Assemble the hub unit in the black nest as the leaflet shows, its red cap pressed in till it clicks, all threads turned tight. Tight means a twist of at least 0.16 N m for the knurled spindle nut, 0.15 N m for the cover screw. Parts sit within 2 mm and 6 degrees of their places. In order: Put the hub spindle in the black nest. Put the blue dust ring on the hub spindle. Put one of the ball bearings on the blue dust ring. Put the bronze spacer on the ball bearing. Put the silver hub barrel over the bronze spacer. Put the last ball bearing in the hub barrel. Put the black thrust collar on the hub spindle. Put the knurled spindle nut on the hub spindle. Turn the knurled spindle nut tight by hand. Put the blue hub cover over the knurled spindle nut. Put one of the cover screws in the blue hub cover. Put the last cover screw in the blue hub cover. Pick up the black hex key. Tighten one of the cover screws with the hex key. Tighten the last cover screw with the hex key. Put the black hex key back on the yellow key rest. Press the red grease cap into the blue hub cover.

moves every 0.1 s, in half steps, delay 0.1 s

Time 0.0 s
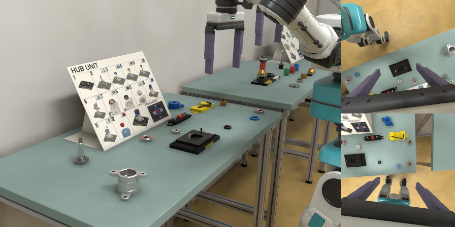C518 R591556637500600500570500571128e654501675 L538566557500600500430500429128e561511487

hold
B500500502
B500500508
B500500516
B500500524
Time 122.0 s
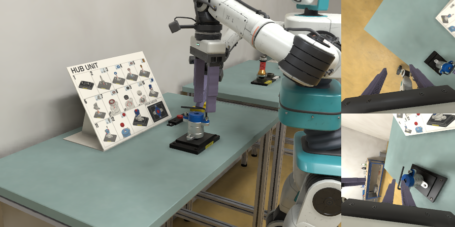C518 R522598574474558423517582555019e577544689 L520579499500600500472500596081e563537443

R501478473557448489500
R496488462566438495500
R490500459570436502500
R485514464572436512500
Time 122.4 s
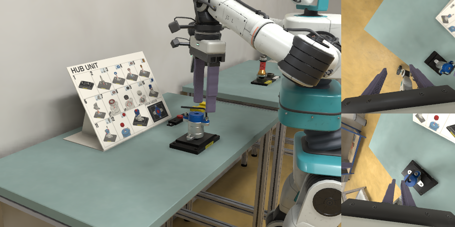C518 R521595567506588454488547588019e557531661 L520579499500600500472500596081e563537443

R480530471569438521500
R480542480560446525500
R484544491539464521500
R489536504519482513500e500496459
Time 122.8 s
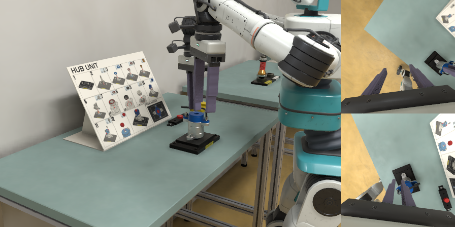C518 R517603561503600497449504586019e551526629 L520579498500600500472500596081e563537443

R486520523507494507500
R487506539
R497500556
R514500569
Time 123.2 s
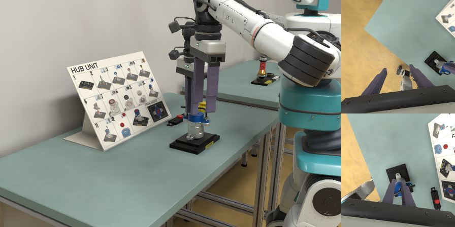C518 R516605570500600500446500584019e552525634 L520579499500600500472500596081e563537443

R541500571500500500500
R567500558
R589500527
R592500492e513474512
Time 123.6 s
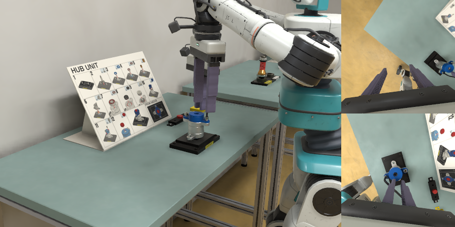C518 R529605581499600499446500584019e556521649 L520579499500600500472500596081e563537443

R580502453e500478469
R557502426e489490435
R520500408e485504415
R482500408e487516413
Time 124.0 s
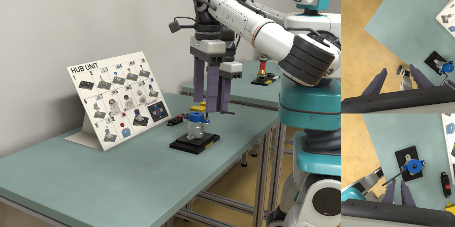C518 R541605567499600500446499584019e555518637 L520579499500600500472500596081e563537443

R446502425e487528425
R421500452e489532445
R408500490e493526473
R410502528e495520503
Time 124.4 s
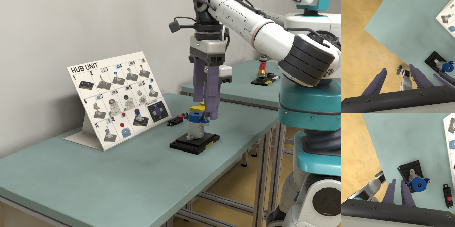C518 R526606556501600501446500584019e552524624 L520579499500600500472500596081e563537443

R429500563e496510540
R458500588e500498569
R498500594e507488588
R538500586e516480593
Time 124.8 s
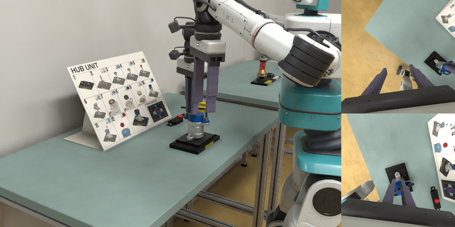C518 R517606573500600500446500584019e552524638 L520579499500600500472500596081e563537443

R569500562e522474577
R587500529e520474549
R592500490e510480510
R582500453e500482471
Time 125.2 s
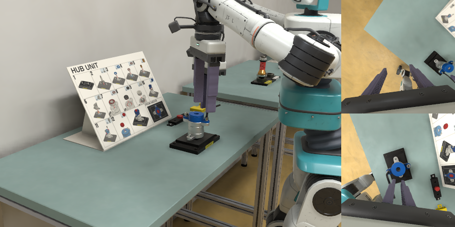C518 R534606580499600499446500584019e556519649 L520579499500600500472500596081e563537443

R554500424
R520500408
R482500408
R448502425
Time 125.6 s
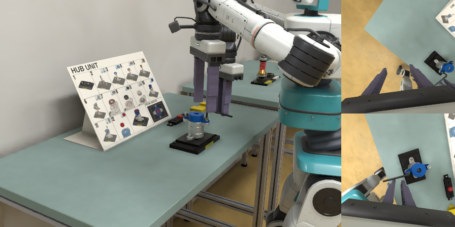C518 R539606562500600501446499584019e554519632 L520579499500600500472500596081e563537443

R420502455
R406500488
R410500530
R429502563e497504537
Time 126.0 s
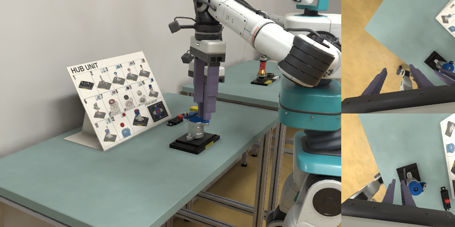C518 R521606558501600500446500584019e552526625 L520579499500600500472500596081e563537443

R460500587
R488500584
R500500551
hold
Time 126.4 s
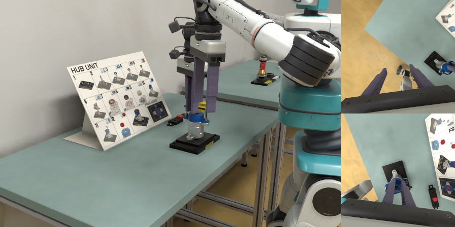C518 R516606574500600499446500584019e552525639 L520579499500600500472500596081e563537443

hold
hold
R514500518
R531500535
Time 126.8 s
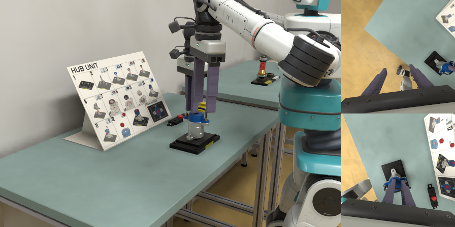C518 R517606575500600500446500584019e553524640 L520579499500600500472500596081e563537443

R559500539
R583500528
R591500496e514474518
R584500461e504476479
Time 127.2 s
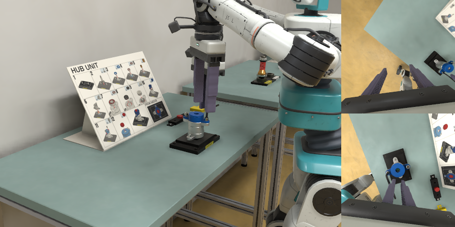C518 R533606580499600500446500584019e556519649 L520579499500600500472500596081e563537443

R559502429
R529502411
R490500410
R455500419
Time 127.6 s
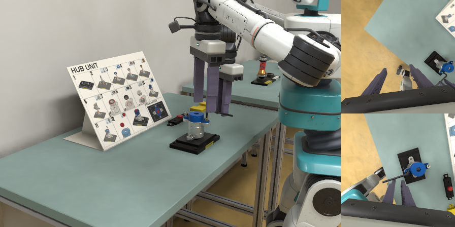C518 R540606563500600501446499584019e554519633 L520579499500600500472500596081e563537443

R426502447
R408500478
R408500518
R423502554e495510527
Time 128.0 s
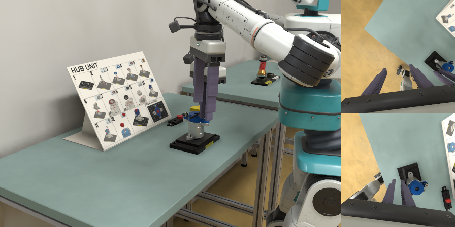C518 R522606557501600500446500584019e552526625 L520579499500600500472500596081e563537443

R451500581e500496561
R486500593e506486582
R526500589
R557500572
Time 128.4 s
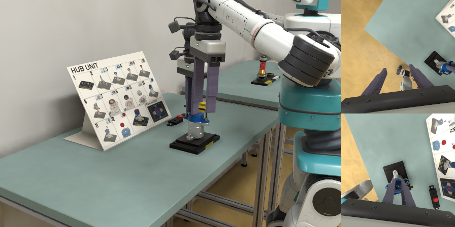C518 R518607576500600500446500584019e553524641 L520579499500600500472500596081e563537443

R581500539
R593500506
R585500467
R569500435e494484448
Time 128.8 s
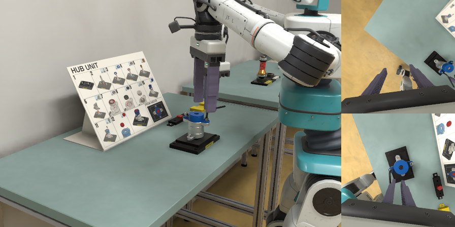C518 R537607578499600500446500584019e556519648 L520579499500600500472500596081e563537443

R536500413e488494421
R500500406e486508411
R459500416
R433502438
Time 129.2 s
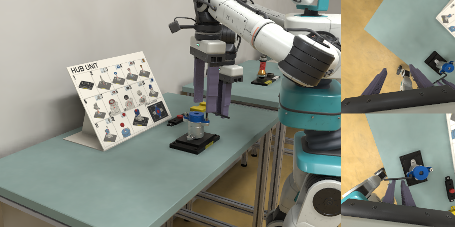C518 R537606559500600501446499584019e553520630 L520579499500600500472500596081e563537443

R426502468
R433500493
R449500508
R465498511
